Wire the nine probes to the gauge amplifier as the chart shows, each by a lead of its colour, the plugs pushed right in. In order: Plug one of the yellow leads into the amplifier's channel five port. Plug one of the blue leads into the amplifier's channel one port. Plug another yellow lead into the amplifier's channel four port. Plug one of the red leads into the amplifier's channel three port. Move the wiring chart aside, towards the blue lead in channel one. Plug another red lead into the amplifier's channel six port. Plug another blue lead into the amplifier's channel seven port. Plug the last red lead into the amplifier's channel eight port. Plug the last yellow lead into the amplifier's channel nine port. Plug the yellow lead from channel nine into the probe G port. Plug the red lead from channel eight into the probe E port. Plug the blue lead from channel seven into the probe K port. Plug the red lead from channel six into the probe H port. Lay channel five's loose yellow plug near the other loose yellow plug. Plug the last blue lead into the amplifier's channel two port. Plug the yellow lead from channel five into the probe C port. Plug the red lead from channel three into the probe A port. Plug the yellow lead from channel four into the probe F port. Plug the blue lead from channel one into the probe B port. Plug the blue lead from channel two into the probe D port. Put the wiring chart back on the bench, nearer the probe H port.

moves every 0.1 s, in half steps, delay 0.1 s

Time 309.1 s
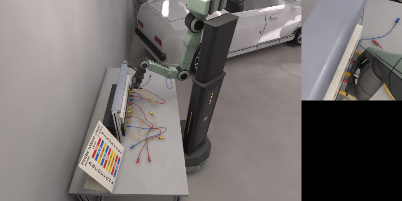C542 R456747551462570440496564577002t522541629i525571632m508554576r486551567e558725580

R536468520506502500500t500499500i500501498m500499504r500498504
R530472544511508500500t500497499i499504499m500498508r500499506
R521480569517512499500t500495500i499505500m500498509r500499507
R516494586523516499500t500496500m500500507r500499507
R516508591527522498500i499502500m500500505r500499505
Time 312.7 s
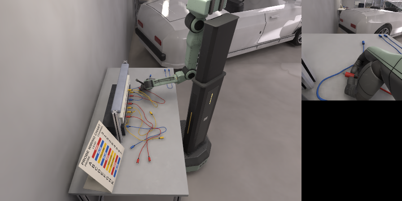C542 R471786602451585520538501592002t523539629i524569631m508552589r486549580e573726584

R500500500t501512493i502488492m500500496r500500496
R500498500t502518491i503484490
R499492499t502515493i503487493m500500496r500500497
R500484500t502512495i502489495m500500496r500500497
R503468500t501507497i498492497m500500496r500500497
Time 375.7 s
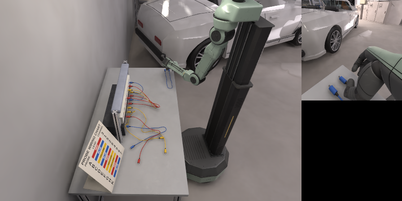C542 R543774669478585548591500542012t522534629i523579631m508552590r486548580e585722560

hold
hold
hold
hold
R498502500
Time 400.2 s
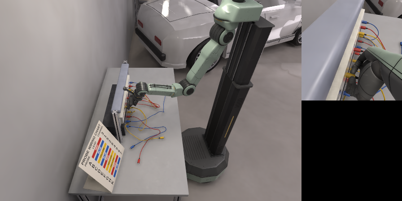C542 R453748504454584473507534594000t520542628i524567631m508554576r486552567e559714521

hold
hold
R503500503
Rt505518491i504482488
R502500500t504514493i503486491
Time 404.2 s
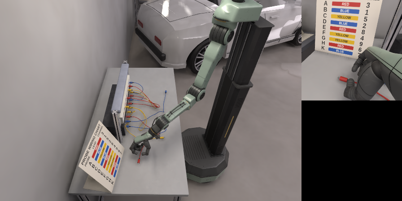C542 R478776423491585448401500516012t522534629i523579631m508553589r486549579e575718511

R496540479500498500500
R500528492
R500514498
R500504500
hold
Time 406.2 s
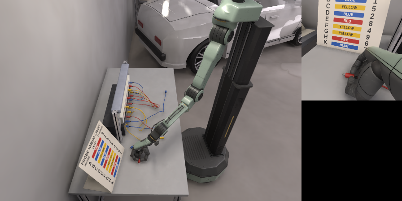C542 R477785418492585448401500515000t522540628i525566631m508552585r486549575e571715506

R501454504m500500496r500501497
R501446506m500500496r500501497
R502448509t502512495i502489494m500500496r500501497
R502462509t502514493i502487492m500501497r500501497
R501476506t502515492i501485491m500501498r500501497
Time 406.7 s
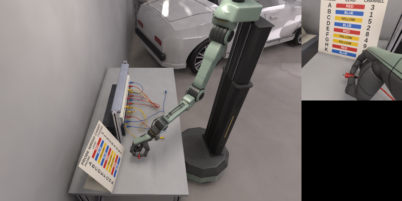C542 R477773420492585448401500515000t522540629i526566631m508552578r486550570e573717509

R500488502t502515493i501486492m500501498r500501498
Rt502510495i501490494m500501498r500501498
Rt501509496i500491495
R500500500
R500500502m500500501
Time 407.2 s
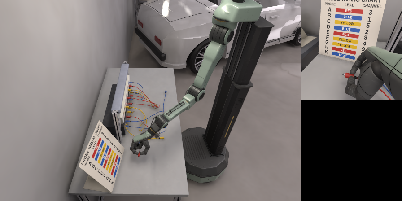C542 R477770420492585448401500515001t522540629i525566631m508554575r486552567e574717509

R498496508498504498500
R495492515497512497500
R491484531497522495500
R488478544496532491500
R486472554494540489500r500500501
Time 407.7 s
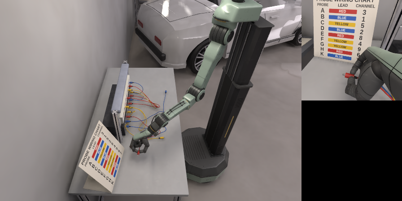C542 R476768424489584447403502524001t522540629i525566631m508554576r486552566e575718511

R485470560494544489500t502512494i503489493
R482468562494546489500t502514493i503487492
R482468562494546489500t502515492i502485491
R484468562494546490500t502517491i501484489
R485468560494546490500t503519490i503482488
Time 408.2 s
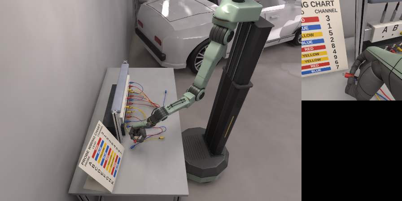C542 R471759441476582449422515560001t522540629i526566631m508554576r486552567e575718512

R487468561494548489500
R486468563494548489500
R488472565494546489500
R488472565494546489500
R490474565494548489500
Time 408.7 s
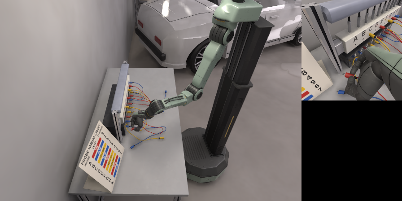C542 R467751458463582456457526586000t522541629i525566631m508554576r486552567e570717511

R492478564494546490500
R491480561496544491500
R490486555498540491500
R483498541499530494500
R477508528499520496500t502517491i503484490
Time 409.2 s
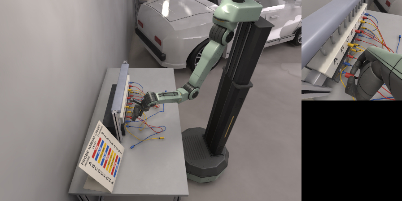C542 R465745476454583469499534594000t522541629i525566631m508554576r486552567e563714511

R477514513500512498500t502515492i503486491
R481514504t502511495i502490494m500500499r500501499
R489508502t501509496i501492495
hold
Rr500499500
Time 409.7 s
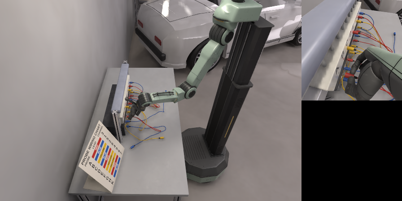C542 R459748480453584474509534594000t522540629i526566631m508554575r486553567e558711510

hold
Rm500500501
R498500502498498500500
R496500501
R495500503500496498500
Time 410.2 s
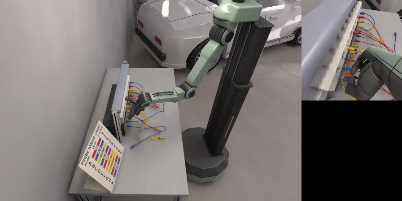C542 R459748480453584473508534594001t522540629i525566631m508554576r486552567e558711510

R495500503500496498500
R494500501
R494500501
R494500501
R492500500
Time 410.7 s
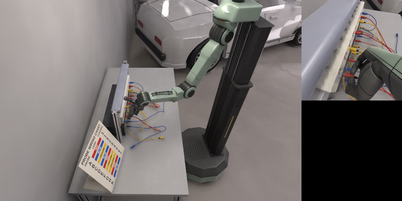C542 R457748481454585472507534594001t522540629i525566631m508554576r486552567e557710510

R492500500
R494500501
hold
Ri501490495r500500501
Rt502511494i502488493
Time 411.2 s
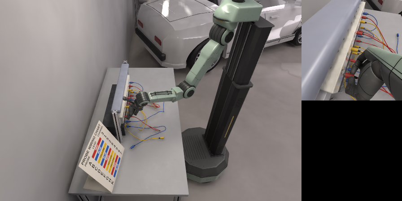C542 R456748481454585472507534594001t522540629i525566631m508554576r486552567e556710510

R498500500t502511495i502489494
Rt503512494i503488493
R494498499t503514493i503486492
R490498498t502516492i502484490
R488496497t503518491i501482488
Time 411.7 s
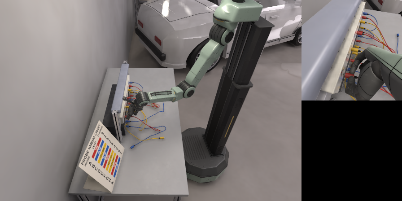C542 R456748480454585472507534594000t522541628i526566631m508554576r486552568e556710510

R488498499
R486498499
R484498499i503481488
R482498498
R482500498
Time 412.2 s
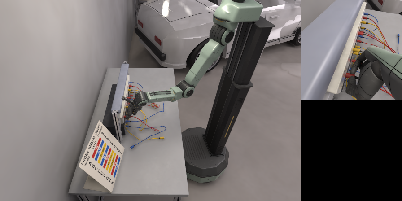C542 R454748480454585472507534594000t521541628i525567632m508554576r486552568e554709509

R486500499
R490498500
R496498499
R502500500
R504500501
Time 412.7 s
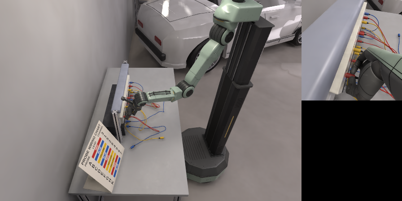C542 R454748480454584472507534594000t521541628i525567632m508554576r486552568e554708509

hold
Rt504514493i503485490m500500499r500500499
Rt504510495i502489492r500501499
Rt504508496i502491494
Rt503509496i502490494
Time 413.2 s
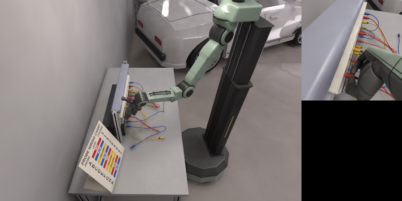C542 R454748480454585472507534594001t522541629i525566631m508554575r486553567e554709509

Rt503511495i502488493r500499500
R502498500t503510495i502489493
Rt503511495i503488493
Rt503513494i503487491m500500501
Ri502487492
Ri500486491
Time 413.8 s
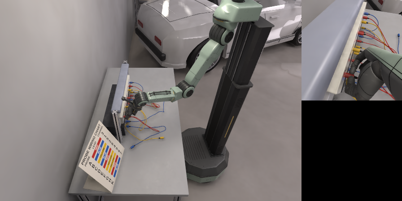C542 R454748480454585472507534594001t523541629i527566632m508554575r486552567e555709509

Rt501507497i500493495
R500498498t501500500i501500500m500500499
Rt500499500
Ri501501500
R506496499500498500500t500498500
R515488499i499501500
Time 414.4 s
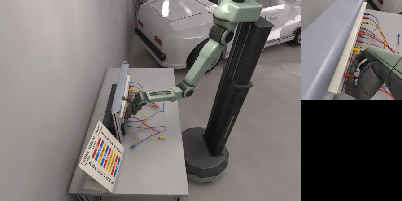C542 R454748480454585472507534594002t523540629i528568632m508554575r486552567e554709509

R525478497500496498500t500495500i499505500m500500501r500500501
R533466497501488496500t500497500i499508499m500499506r500498506
R531460499502476492500t499500500i498505499m500498508r500497507
R521462498503462486500t500498500i498504499m500498509r500497508
R511466496503452484500t500496500i498504499m500500507r500499506
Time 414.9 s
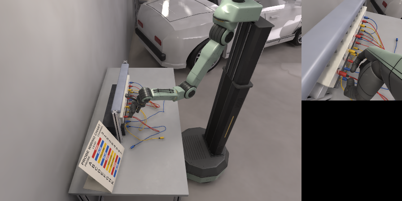C542 R461741480460586468498534594009t523536629i526575631m508553580r486549572e558711511

R507468495503446484500t500497500m499501506r500500505
R508470493503444486500i499502500
R510474490503444488500t500501500m500500502
R515480489503442488500r500500501
R519484486502442490500
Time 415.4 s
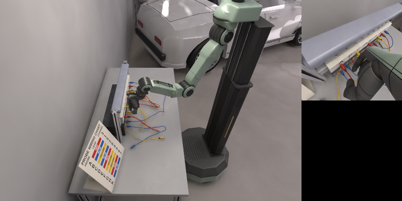C542 R466732477491591459456533583013t522533629i524579631m508553589r486548579e556710513

R525490481500444490500
R530496476498442489500
R535500471496442491500
R540508468496442491500
R542514466496444491500
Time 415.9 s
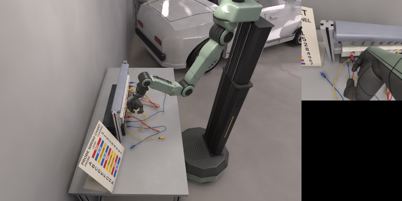C542 R474730471523590463421539547013t522534629i524579631m508552589r486548580e555710514

R543516464493444492500
R541520464492442492500
R540526466490442492500
R537528469487444493500
R533532472485444493500
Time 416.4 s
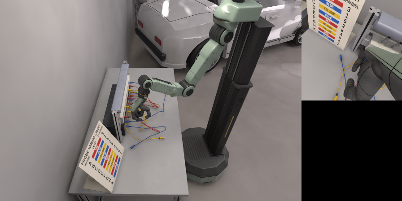C542 R487735462546586478412547496013t522534629i524579631m508552589r486548580e556711515

R530534476485444495500
R526536477484446497500
R525540481484446497500
R522542484482446496500
R519542490482446498500
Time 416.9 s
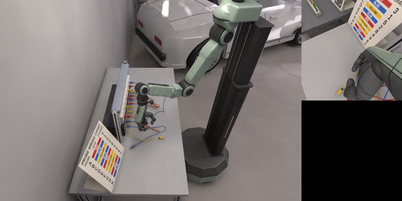C542 R496745456558582496431547445013t522534629i524579631m508552589r486548580e556711515

R516542493484444500500
R515544497484444500500
R515542499484446500500
R514540503482446500500
R515540505480446500500
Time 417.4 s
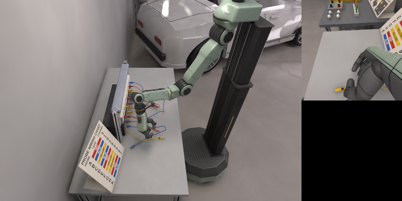C542 R501757455556582515471536411013t522534629i524579631m508552589r486548580e551708513

R515538507480446500500
R517538508479446502500
R519536508480454500500
R521534509482464500500
R518532510486476499500
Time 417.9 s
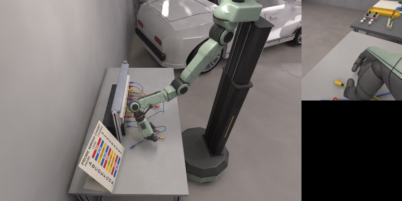C542 R505768458546585524520517403013t522534629i524579631m508552589r486548580e545702510

R514528509494488499500
R509518506498496502500
hold
R502500500500500500500
R500500500
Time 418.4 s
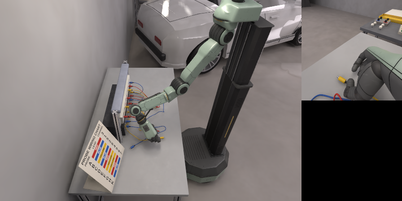C542 R508774460543587524532510406013t522534629i524579631m508552589r486548580e545703510

hold
R500500500
hold
R502502500
R507508504500496498500
R514518509501494496500
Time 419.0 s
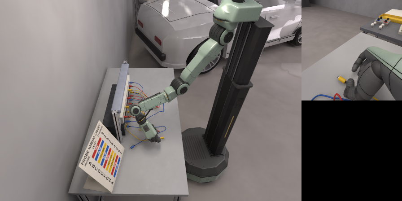C542 R509774460543587524532510406013t522534629i524579631m508552589r486548580e545702510

R522536513503492495500
R527548516504492493500
R520542513501494496500
R509530506
R502516500
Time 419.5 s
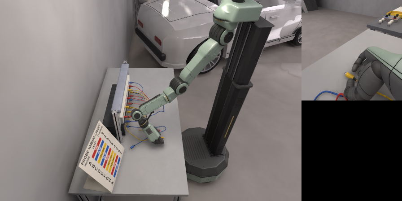C542 R514784463546584529538510408013t522534629i524579631m508552589r486548580e543700508

R500506500
hold
hold
Ri499500500
Rt500503500i500497500
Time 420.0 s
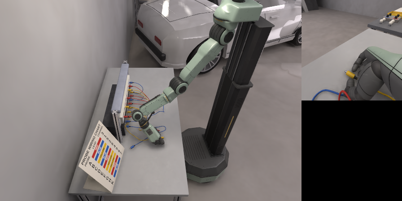C542 R514785463545585528539510408012t522534629i524579630m508552589r486548579e542700508

Rt500504500i500496501
Rt500504500i501496501
Ri501496500
Rt500502500i500495500
Ri500495500
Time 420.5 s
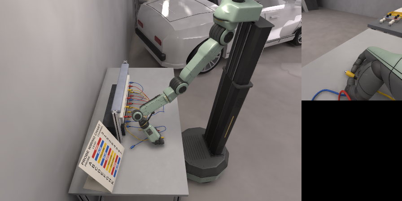C542 R514785463545585528539509408006t523538629i524574631m508552589r486548579e542700508

Rt500502500i500495500
Rt499500500i500499500
Rt500505497i501495497m500500499r500501499
Rt501512493i502489493m500500496r500500497
Rt502517490i503484490r500500496
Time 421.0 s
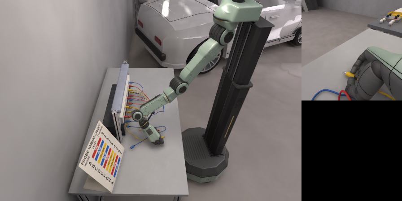C542 R514785463544585528539510408002t522540628i524569630m508552589r486548579e542700508

Rt502518492i503483491m500500496
Rm500500496r501500497
Ri501483490m500500496r501500497
Rt502519491i501482489m500500496r500501497
R500502502m500500496r500501497
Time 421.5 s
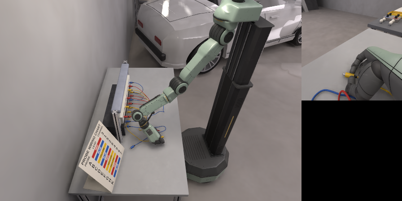C542 R514785463545585528539510408000t522542628i526568631m508553582r487548574e542700508

R500498502m500500496r500501497
R500492500
R500478500t502516491i502482489m500501498r500501497
R498460498t502512494i502486492m500501498r500501497
R497450497t501509496i500489494m500501498
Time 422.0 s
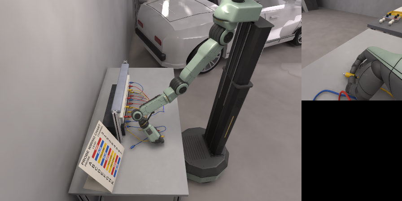C542 R514783463545585528539510408000t522543629i526568632m508553577r487550569e544701509

R493446494t501511495i499488493r500502499
R491454494t502513493i500486492
R493468496t503515492i503485491
R496482499t503514492
Rt501510495i499489494r499500499
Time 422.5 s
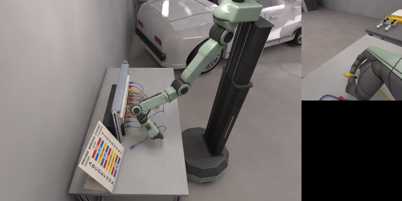C542 R512771462545585528538510408000t522542629i528568632m508554575r487552567e546703510

Rt501509495i496491494
hold
Rr500500501
hold
hold
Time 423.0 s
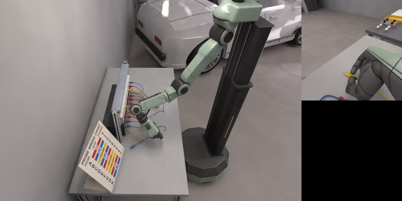C542 R512770462545585528539510408000t522542629i524568632m508554575r486552567e546703510

R498500500
hold
hold
hold
R504498499500510500500
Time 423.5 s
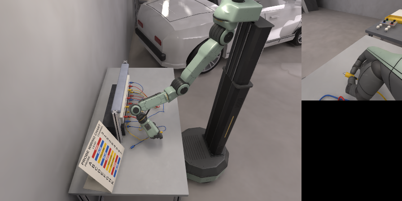C542 R512770462545585528539510408000t522542629i524568632m508554575r486552567e545703510

R507496497500520500500
R507494497500524500500t502510495i502490494m500500501
R507494497500526502500i502491495
R507494497500534502500i502490494
R509492498500542502500t502512494i502488493
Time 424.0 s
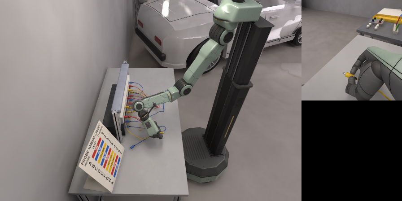C542 R514768461549585519518511402000t522542629i525568632m508554576r486552567e552709514

R511492498500544502500t503514493i503487492
R513492499500546502500t503516492i503485491
R511492498500548502500t503518490i503483489
R510492500500548502500t503519489i501482487
R510492502500546502500
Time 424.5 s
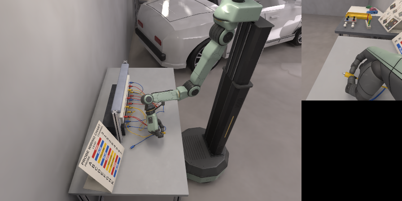C542 R516766459550586496474511404000t522542629i526568632m508554576r486552567e569719524

R510494502500546502500
R510494502500548502500i504482488
R510492502500548502500
R509494504502546502500
R509494506502546502500
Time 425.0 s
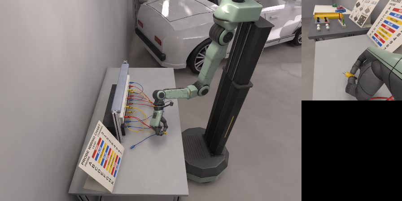C542 R518764459542587474434510426000t522542629i524568631m508554576r486552567e588725532

R507494508502548502500
R506494510502548502500
R506496510502546500500
R506496510502546500500
R506494511504548501500
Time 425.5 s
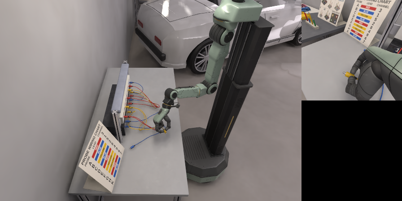C542 R519762461525588460408510463000t522542629i524568631m508554576r486552567e604726539

R505494513504548501500
R505496515502546500500
R502496517502546500500
R502496519504548501500
R500496518504548501500
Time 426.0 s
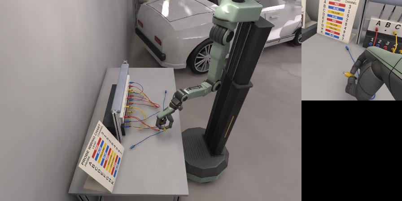C542 R520761465505589455401510509000t522542629i525568632m508554576r486552567e612726545

R499496522502548500500
R501496525502548498500
R500496529502548498500
R497496530502548498500
R495498534505546497500
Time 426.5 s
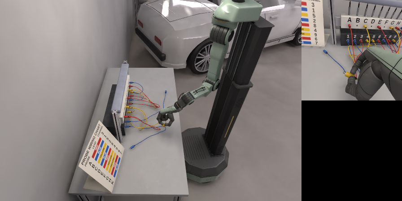C542 R519759472484590459415509552000t522542629i525568632m508554576r486552567e611726547

R493500539505546497500
R494500546503548497500
R493498550503548497500
R491498559503548497500
R487498569503548497500
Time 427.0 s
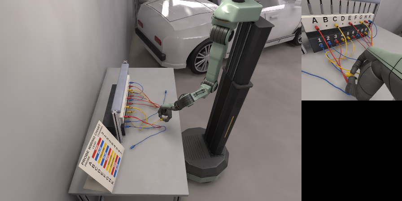C542 R516758485469591471447509584000t522542629i525568632m508554576r486552567e607726542

R484500581503548495500t502519490
R484500591503544495500
R482498599503538497500
R482496602502532498500
R479496604500524498500
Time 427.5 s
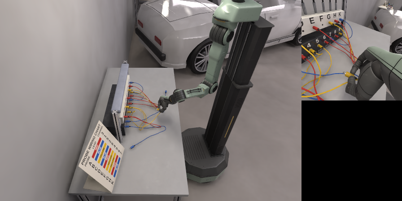C542 R511757510463592486485509598000t522542629i524568632m508554576r486552567e606726540

R477494604500518498500
R468490599502512498500
R457486591502506498500
R441480573
R425476553
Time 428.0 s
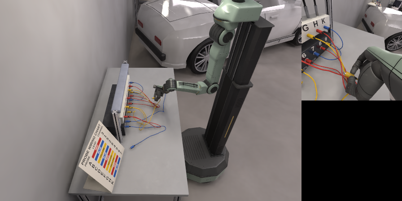C542 R502754537462592490497510599000t522542629i524568632m508554576r486552567e607726540

R409472531
R399470511
R396472498
R400476490502500500500
R406488488
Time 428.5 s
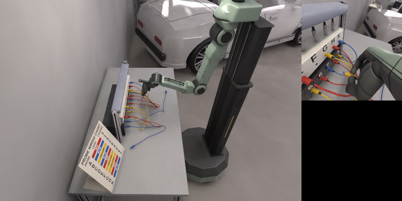C542 R476747542463592491498509600000t522542629i524568632m508554576r486552567e583724534

R418500490
R444510494
R468512497
R488508499
Rt501517490i503483489
